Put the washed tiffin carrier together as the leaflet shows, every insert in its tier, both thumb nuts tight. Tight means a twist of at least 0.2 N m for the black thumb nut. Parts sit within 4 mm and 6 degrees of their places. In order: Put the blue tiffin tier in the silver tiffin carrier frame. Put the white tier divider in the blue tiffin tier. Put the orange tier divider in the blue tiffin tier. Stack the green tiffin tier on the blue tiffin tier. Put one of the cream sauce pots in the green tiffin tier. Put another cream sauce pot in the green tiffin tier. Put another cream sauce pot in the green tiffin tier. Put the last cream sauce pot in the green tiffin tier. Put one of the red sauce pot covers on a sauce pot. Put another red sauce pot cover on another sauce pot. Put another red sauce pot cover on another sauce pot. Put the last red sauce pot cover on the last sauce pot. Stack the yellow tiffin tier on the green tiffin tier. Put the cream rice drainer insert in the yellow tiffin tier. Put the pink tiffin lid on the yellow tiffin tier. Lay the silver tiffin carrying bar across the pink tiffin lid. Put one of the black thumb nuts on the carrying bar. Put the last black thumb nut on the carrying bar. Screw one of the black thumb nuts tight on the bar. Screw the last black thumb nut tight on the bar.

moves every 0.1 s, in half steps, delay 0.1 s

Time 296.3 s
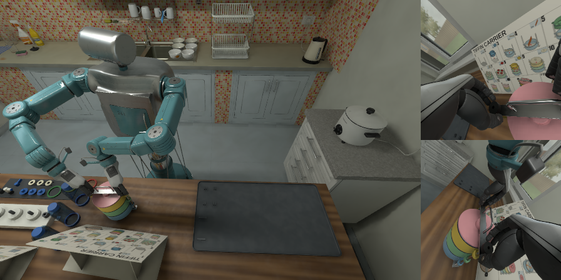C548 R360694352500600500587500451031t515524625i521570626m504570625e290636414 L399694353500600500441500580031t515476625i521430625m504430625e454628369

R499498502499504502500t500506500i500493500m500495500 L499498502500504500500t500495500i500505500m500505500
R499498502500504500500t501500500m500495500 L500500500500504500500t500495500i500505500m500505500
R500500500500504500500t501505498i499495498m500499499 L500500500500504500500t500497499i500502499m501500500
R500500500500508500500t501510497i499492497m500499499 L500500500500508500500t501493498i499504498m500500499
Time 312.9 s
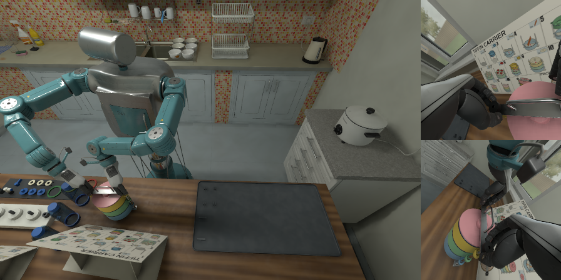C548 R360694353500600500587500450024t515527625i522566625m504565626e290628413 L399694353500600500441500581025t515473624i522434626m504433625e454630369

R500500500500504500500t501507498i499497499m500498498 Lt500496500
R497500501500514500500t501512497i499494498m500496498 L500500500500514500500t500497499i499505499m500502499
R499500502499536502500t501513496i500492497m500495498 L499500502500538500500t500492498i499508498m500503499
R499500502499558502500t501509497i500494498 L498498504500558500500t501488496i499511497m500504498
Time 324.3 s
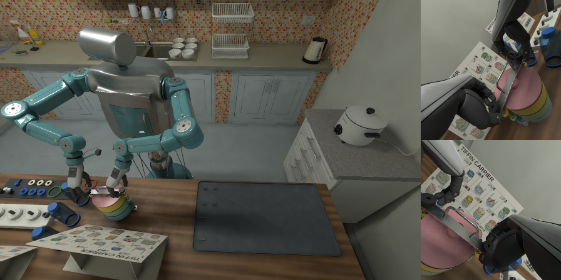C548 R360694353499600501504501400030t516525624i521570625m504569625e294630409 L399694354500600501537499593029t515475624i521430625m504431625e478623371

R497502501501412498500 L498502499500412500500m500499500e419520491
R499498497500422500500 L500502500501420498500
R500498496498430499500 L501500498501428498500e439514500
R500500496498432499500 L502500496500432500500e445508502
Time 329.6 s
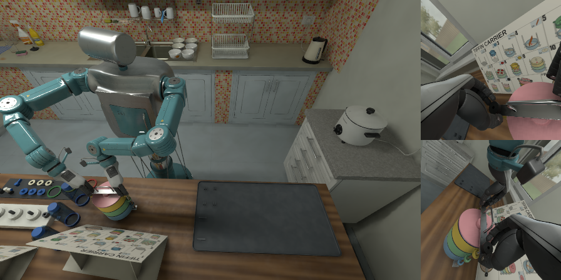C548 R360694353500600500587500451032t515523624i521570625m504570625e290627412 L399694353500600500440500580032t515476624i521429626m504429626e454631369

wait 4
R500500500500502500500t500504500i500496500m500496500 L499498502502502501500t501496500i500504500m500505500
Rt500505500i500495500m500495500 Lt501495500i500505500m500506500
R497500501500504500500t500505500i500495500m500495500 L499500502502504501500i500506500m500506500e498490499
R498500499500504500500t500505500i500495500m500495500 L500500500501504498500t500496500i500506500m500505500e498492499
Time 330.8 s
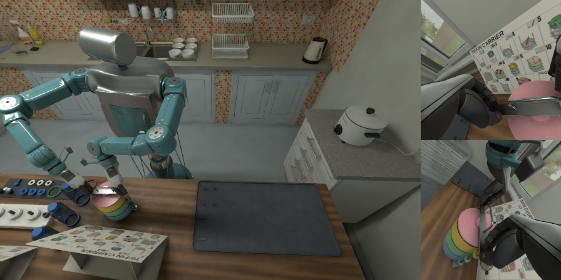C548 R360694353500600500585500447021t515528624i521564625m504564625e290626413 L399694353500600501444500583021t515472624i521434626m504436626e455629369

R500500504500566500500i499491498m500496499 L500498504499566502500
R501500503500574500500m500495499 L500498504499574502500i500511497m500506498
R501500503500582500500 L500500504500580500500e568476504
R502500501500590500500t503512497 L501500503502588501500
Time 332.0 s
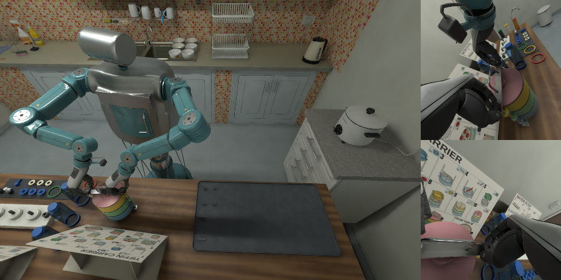C548 R360694352500600500442500419019t515530624i521564625m504564625e308633401 L399694353500600500586500551019t516470624i522435625m504437625e486615373

hold
R500498500503498499500t501508498i500494498m500497499 Lt500492498i499506498m500503499
R498498499503496499500t500501500i500499500m500499500 L497500501500496500500t500499500i500501500m500501500
Rt500499500i500501500m500501500 L497500501500494500500t500501500i500499500m500499500
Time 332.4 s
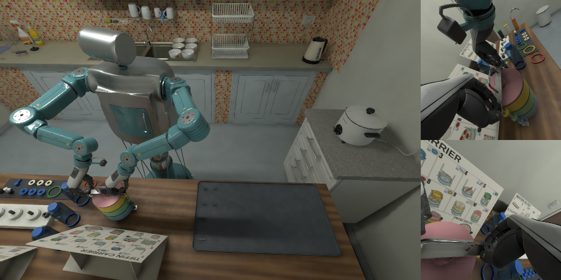C548 R360694352500600500442500418019t515530624i521564625m504564625e308633401 L399694353500600500586500551019t516470624i522435625m504437625e486615373

R498500499500494500500t500499500i500502500m500502500 L497500501500494500500t500501500i500498500m500498500
R500500500500478500500t500499500i500502500m500503500 L499500502500480500500t501501500i500498500m500498500
R501500503500438500500t500498500i500503500m500503500 L501502503500440500500t501502500i500497500m500497500
R499500506500404500500t500496500i500504500m500504500 L501500503500404500500t500504500i500496500m500495500
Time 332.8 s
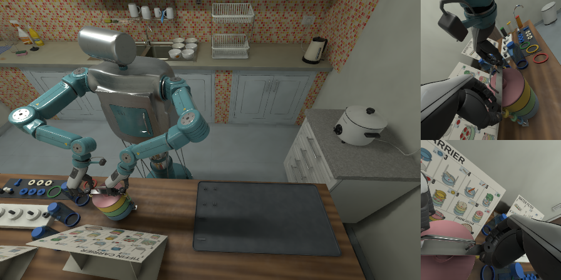C548 R360694352500600501449501414024t515527624i521566625m504566625e306633402 L399694354500600500582500557024t515473625i521433625m504435625e485616373

R498502505501388498500e426478550 L497498501500388500500m500495500
R498502504501390498500 L496498498498390499500
R497500501499400497500e456470535 L499500497498400499500m500499500
R497500501499410497500e475462522 L501500498498410499500
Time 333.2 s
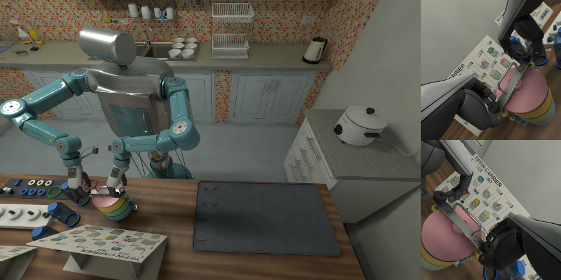C548 R360695353499600501519501402031t515524624i522570625m504570625e293629410 L399694354500600501523499597032t515476625i521430625m504429626e475625370

R498500499499420497500 L500502500499420497500
R501498498500428500500 L501502498499428497500e433516499
R500500496500432500500 L501502498501432498500e441506500
R502498496498440499500 L500498496500440500500
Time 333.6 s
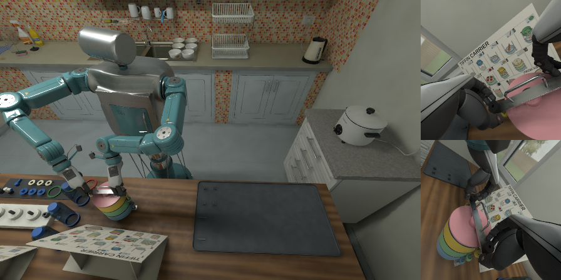C548 R360695353499600501575501433032t515524624i522570625m504570625e290623412 L399695353500600500458500591032t515476625i521429625m504429626e457629369

R503500499499464497500 L499498497500466500500
hold
hold
L502500501500500500500
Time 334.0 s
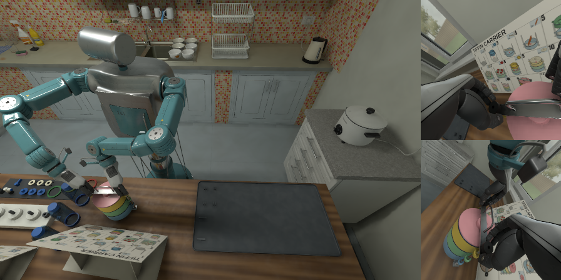C548 R360695352500600500587500451032t515524624i522570625m504570625e291626412 L399694353500600501440500580032t515476625i521429625m504429626e454630369

L500500500
Rt500502500i500498500m500499500 Lt500498500i500502500m500502500
R499500502t500506500i500495500m500495500 L500502500498502499500t500494500i500505500m500506500
R499498502499502502500i500495500 Li500505500
R499498502499504502500t500505500i500494500m500495500 L500500500500504500500t500495500i500506500m500506500
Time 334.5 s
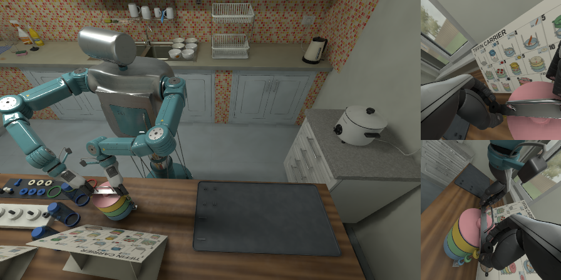C548 R360695353500600500587500451028t515526624i521568626m504569625e291626412 L399694353500600500440500580028t515474625i521431626m504431626e454630369

R500498500500504500500t500501500i500499500m500499500 L500500500500504500500t500498499i500502499m500501499
R500500500500504500500t500506498i499496499m500498499 L500500500500504500500t500493498i499505498m501501499
R498500499500504500500t501512496i499493497m500496498 L500500500500504500500t501488496i499507497m501502498
R497500501500522500500t501515496i499491497m500495498e497492503 L499500502500522500500t501487497i499509498m500503499
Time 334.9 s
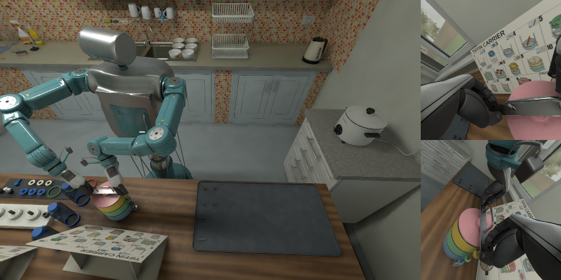C548 R360695353499600500586500449021t515529624i521565625m504565625e290625412 L399695353500600500443500582021t515471624i521434625m504435625e455630369

R499500502500546500500t501510497i500493498m500496498e492492508 L499498502500546500500t501487497m500504499
R500500504500562500500e488512512 L500498504500562500500i500509498
R500500504500570500500t501511497i499491497 L500498504500570500500t500488496i500511497
R499500502500580500500t502512496m501495498 L500498504500578500500t500487496e565472502
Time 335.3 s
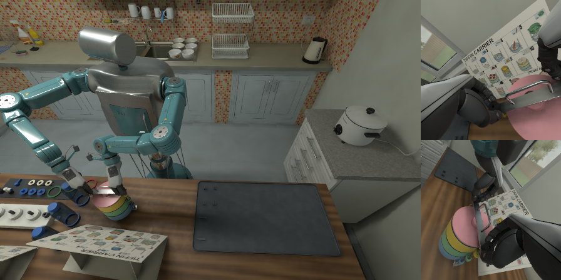C548 R360695353499600500569501428019t515531624i522565625m503565625e289625413 L399695353500600500467500594019t516469624i521434625m504436625e460628368

R502498501500588500500 L501500503502586501500
R503498499500600500500 L504500502502598501500m500504498
R503498497500608500500t502512497 L504500502502606501500e590476520
R502498496500608500500 L501500503502608501500
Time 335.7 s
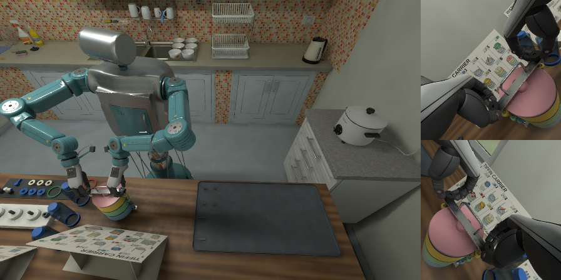C548 R360695353500600501504501400019t515531623i521565625m504565625e296632408 L399694354501600500537500593019t516469624i522434625m504436625e480622371

R500498496500604500500e575518452 L499500502502604501500e545460517
R498498499499580502500 L498498499501578503500
R499498502499540502500 L498496499499538502500
R499498502
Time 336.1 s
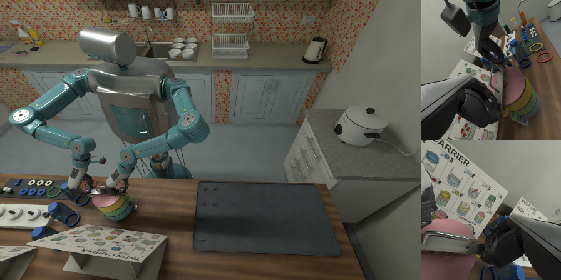C548 R360695352500600501446501416019t515530624i521564625m504565625e307635401 L399695353500600500583500555019t515469624i522435625m504436624e486616373

L497498501500502500500
hold
R500496500500500500500
hold
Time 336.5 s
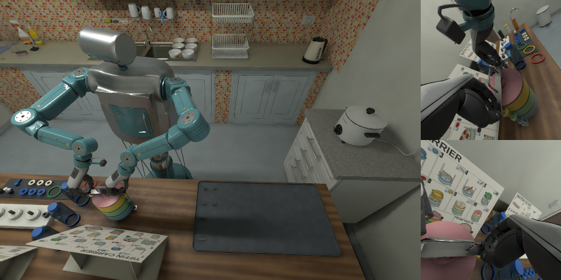C548 R360695352500600501442500418019t515530624i521564625m504565625e308635401 L399695353500600500586500551019t515469624i522435625m504436624e486615373

Rt502509497i500493498m500496499 Lt500490497i499508498m500503499
R498496499500498500500t501503499i500498499m500499499 L497496501500498500500t500497499i500503499m500501499
R496496498498496499500t500499500i500501500m500501500 L496496498500496500500t500501500i500499500m500499500
R496496498497494501500t500499500i500502500m500502500 L498498499500494500500i500498500m500498500
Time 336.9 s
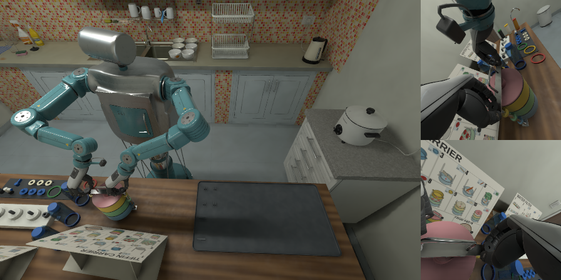C548 R360695352500600501443501418021t515529624i521565625m504565625e308635401 L399694353500600500585500552021t515471624i522435625m503436624e486615373

R497498501499488502500t500499500i500502500m500502500 L500500500500486500500t501500500i500497500m500497500
R499502502500452500500t500499500i500503500m500503500 L502502501501452498500t501501500i500497500m500497500
R500502504501412498500t500498500e432480540 L502502501501412498500t501503500i500497500m500497500
R498502505500390500500 L499500502500390500500
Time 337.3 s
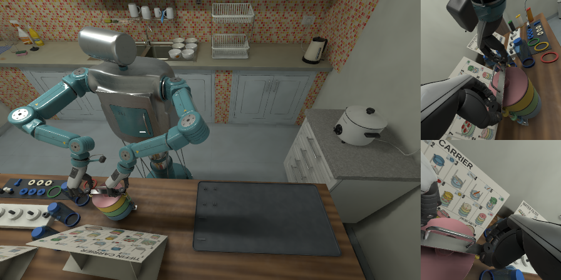C548 R360694352500600500464500407026t515527624i521568625m504568625e304634403 L399695353501600501571499571025t515473624i522432625m503432624e485618373

R498500505500388500500t500498500m500501500 L497498501497388501500t500503500
R498502504502396501500t500498500i500501500e453472538 L498500499498398499500
R499502502503408499500m500501500e473458521 L499502497499408497500m501499501
R500500500501416498500 L501502498499416497500t500501500
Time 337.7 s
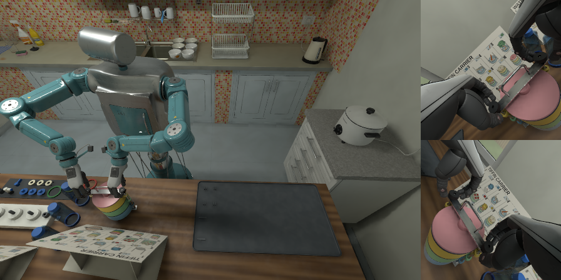C548 R360695353499600501539501408030t515525624i521569625m504570625e291629412 L399694353499600501502499600030t516476624i522430625m503431624e472625369

R501500498499424497500t500499500i500501500 L500502500499426497500
R500500496499432497500 L501500498498432499500e443512501
R502500496500436500500 L502500496500436500500e449502502
R503498499500456500500 L501500498500458500500
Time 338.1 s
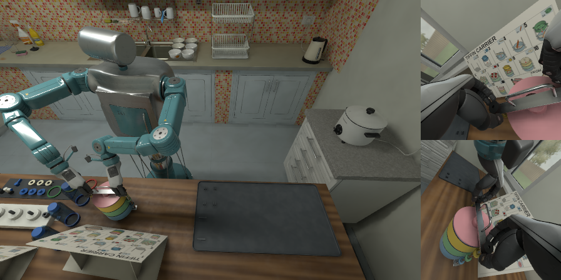C548 R360695352500600500580500440031t515524624i521570625m504570625e290624413 L399694353500600500451500587031t515476624i522430625m504430625e458630369

hold
hold
hold
R499502502500502500500t500504500i500497500m500496500 Lt500495500i500505500m500505500
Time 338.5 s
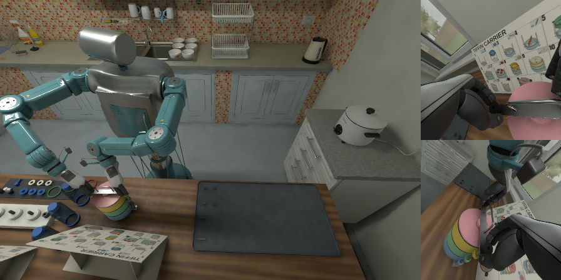C548 R360694353500600500587500451031t515524624i521570625m504570625e291626412 L399694353500600500440500580031t515476624i522430625m504430625e454630369

Ri500492500 L500500500500502500500
R499502502500504500500t500504500i500497500m500496500 L499500502500504500500i500505500m500505500
R499500502t500504500i500496500m500496500 Lt500496500m500505500
R499500502500504500500i500501500m500496500 L500500500500504500500t500496499i499503499m500501499
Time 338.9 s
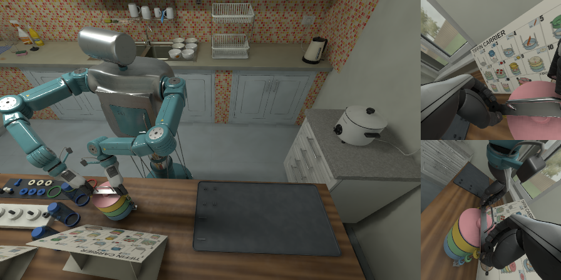C548 R360695353500600500586500449023t515528624i521565625m504566625e290626412 L399694353500600500442500581022t516472624i522434626m504436626e454630369

R500500500500508500500t500502500i500499500m501500500 L500500500500508500500t500492498i499507498m500502499
R499500502500530500500t501507498i500495499m500499499e492492508 L499500502500530500500t500490497i499507498
R498500504500552500500t501512497i499492498m500497499e492494508 L500498504500554500500t500489497i500508498m500503499
R498500504500566500500t502511497m500495498 L500498504500566500500
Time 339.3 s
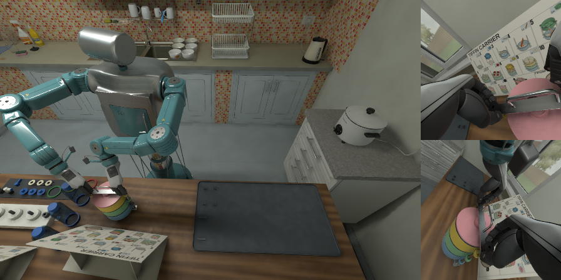C548 R360695353500600500578500437021t515530624i522565625m504566625e290625413 L399695353500600500454500589020t516470624i521434625m504436625e456629369

R501500503500576500500t502511497i499491497m500494498 L500498504500574500500i500509498m500504499
R502500501500584500500 L500498504500584500500t500489497i499510497e570474504
R502498501500594500500 L501500503500592500500t500487497i499512497
R503498499500604500500 L503500503502602501500t500487496m500505498e587472516
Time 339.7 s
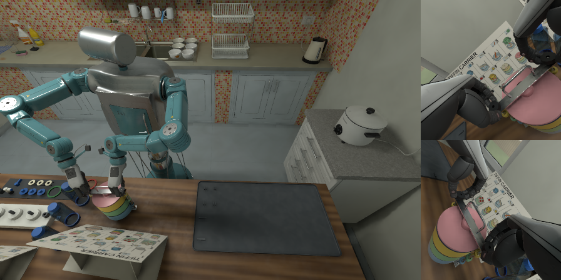C548 R360695353500600501525501403019t515531624i521564625m504565625e291628411 L399694353500600499517500599019t516470624i521435625m504436625e472623369

R501498498500610500500 L503498503502608501500
R500498496500606500500e572520451 L501500503502608501500i499512496
R500498496499598502500 L500500500502598501500t499487496
R499496497499564502500 L498498499502564501500
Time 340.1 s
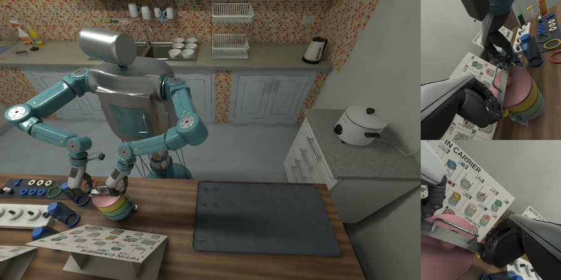C548 R360695352500600500452501412019t515530624i521564625m504565625e305633402 L399695354501600500579499561019t516470624i521435625m504437625e485617373

R497496501499526502500 L498496499499526502500
hold
Rt501514496i500490497m500494498 L499498502
R500496500500500500500
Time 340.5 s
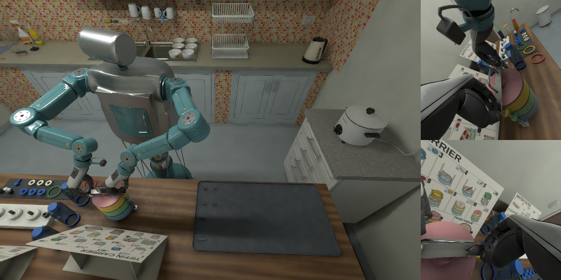C548 R360695352500600500442500418019t515530624i521564625m504565625e308634401 L399694354500600500586500551019t515470624i521435625m504437625e486616373

hold
hold
R500496500500498500500t501511497i499493498m501496499 L497498501502498501500t500489497i500509498m501503499
R498496499500496500500t500504499i499497499m500498499 L498498499502496501500t500496499i500503499m500501499
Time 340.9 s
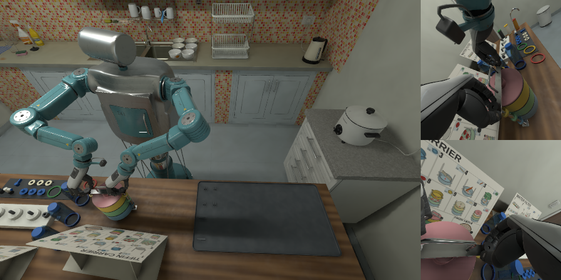C548 R360695352500600500442500418019t515530624i522564625m503564625e308634401 L399694353500600500586500551019t515470624i521435625m504437625e486616373

R498498499498494499500t500499500i500501500m500501500 L498498499500494500500t501500500i500499500m500499500
R498498499498486499500t500499500 L499500502500488500500t500501500i500498500
R498498504500450500500t500499500i500502500m500502500e463484521 L500500504501452498500t500501500i500498500m500498500e495534496
R499500506502412501500t500499500i500503500m500503500 L501500503501412498500t500501500i500498500m500497500
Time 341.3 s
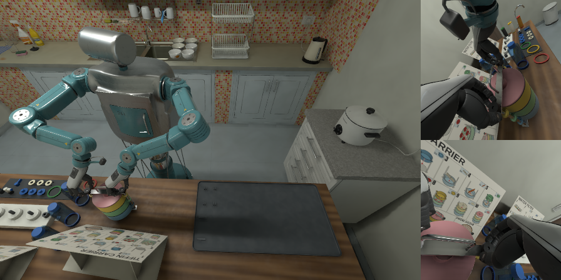C548 R360694352500600500450500413023t515527624i522565625m504565625e306634401 L399694353500600501581500559023t515472624i521434625m504435625e486617373

R499502506500392500500t500497500i500504500m500504500e423478551 L500500500498390499500t500504500i500496500m500495500
R498502505501388498500 L500500500498388499500i500496500m500496500
R498502504501396498500t500497500m500502500e450472539 L498500499498398499500e413524484
R499502502500408500500e473460523 L498502499498408499500i499500500m500499500e416512487
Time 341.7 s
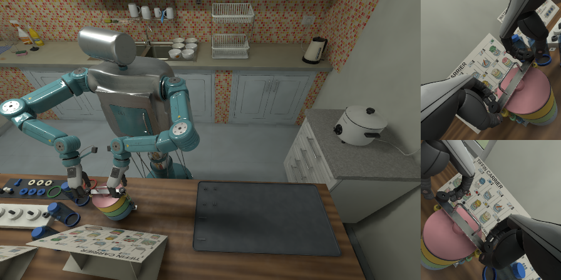C548 R360695353499600501531501405030t515525624i522569625m504569625e291628412 L399694354500600501511499599032t515476624i521429625m504429625e472626369

R499500502500418500500 L500500500498416499500i500501500
R498500499501426498500i499501500 L501500498499424497500e434512497
R500500496501432498500m501501500 L502500496499432497500
R502500496498436499500 L502502496499438497500e449502502
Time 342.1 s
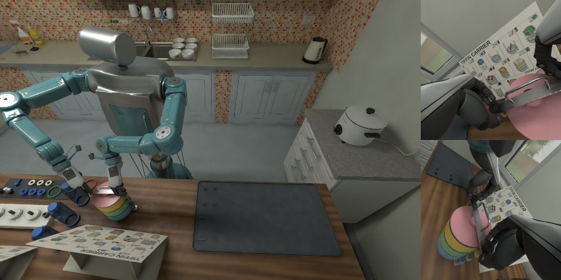C548 R360695353499600500572501431031t515524624i521570625m504570625e290622413 L399694353500600500462500592032t515476624i521430625m504429625e461628369

R503500499500456500500 L501502498500458500500
R502500501500480500500 L500498500500482500500
hold
hold
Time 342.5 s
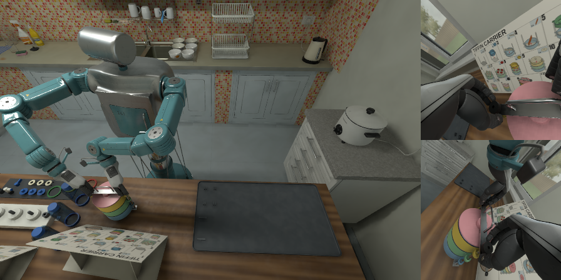C548 R360695353500600500587500451032t515524624i521570625m504571625e291625412 L399694353500600500440500580032t515476624i521430625m504429625e454629369

hold
R497500501501502498500t500505500i500497500m500496500 L498500499t501496500i500505500m500505500
Rm500495500 L498500499498502499500t501495500
R500500500500504500500t500505500i500497500m500495500 L498500499498504499500i500505500m500505500
R500500500500504500500t500504500i500497500m500495500 L500500500500506500500t500496500i500505500m500505500
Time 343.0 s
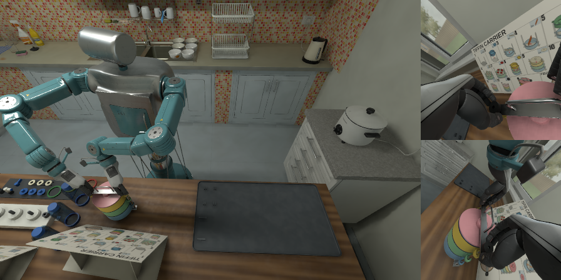C548 R360695353500600500587500450025t515528624i521567625m504567625e290625412 L399694353501600500441501581024t515473624i521434626m504433625e454629369

R500500500500504500500t500499500i500497500m500496500 Lt500499499i500503499m500501499
R500500500500508500500i500497501m499500500 L500502500500508500500t500494498i499505498m500501499
R499502502500528500500t500502499i500501500m500499499e497490503 L499502502500528500500t501488497i499508498m500502499
R498502504502552501500t500508498i500498499m500497499e492496508 L498500504500552500500t501487497i499509498m501503499
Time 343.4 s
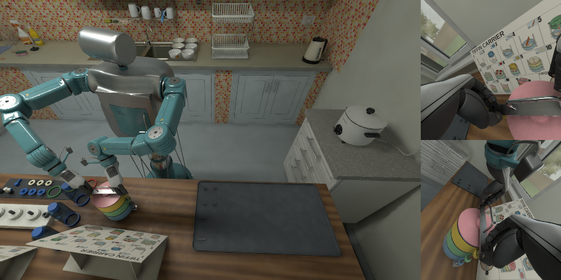C548 R360694353500600500585500447023t515527625i521565625m504565626e290624412 L399695353500600500444501583022t515472624i521435625m504435625e454629369

R500500504500564500500t501513497i500494498m500495498e488518512 L500498504500564500500t501487497i500510497m501503499
R501500503500572500500t501509498i500495498 L500500504502572501500i500511497m500505499
R499500502500580500500t501509498i500494498 L500500504502580501500
R502498501500588500500t501511497i499492498m501493498 L503498503502586501500t500487496i499512496e579476508
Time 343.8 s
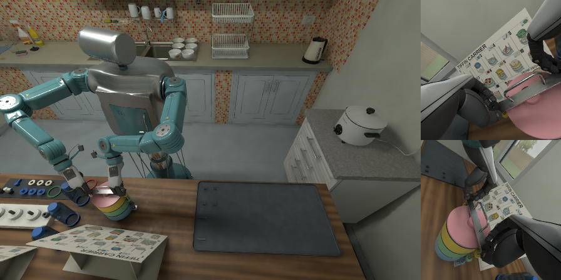C548 R360695353500600501550501413020t515531624i521566625m504566625e289628413 L399695353500600500491500600019t516470624i521435626m504436625e468624369

R503498499500600500500t501513497 L503500503502596501500
R503498499500608500500t501513496i499491498e560522452 L503500503502606501500e584474522
R502496496499608502500 L504500502502608501500
R500498496499602502500m500493497 L502500501502602501500e535458515
